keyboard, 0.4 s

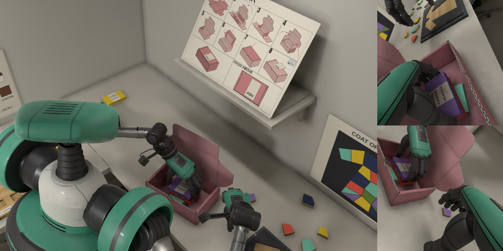R 126 1041 734, 0 98 18, -4 -18 98, 78, tips 15 0 124, 21 93 125, 4 93 125, -13 94 121, -27 92 108. L -19 1116 891, 0 100 0, -85 0 53, 84, tips 15 1 125, 21 -98 126, 4 -98 125, -13 -98 122, -28 -94 107. Base. Camera 1972, 0 68 74, 100 0 0

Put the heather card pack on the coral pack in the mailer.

L> d1 f8 x15
